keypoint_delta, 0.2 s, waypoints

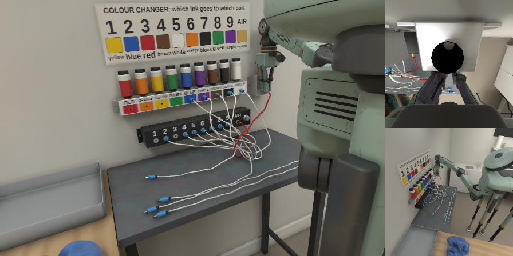R 312 190 995, -2 100 2, 92 1 40, 12. Base. Camera 416, -3 33 94, 100 8 0

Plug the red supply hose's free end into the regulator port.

R496500507511501512490500502
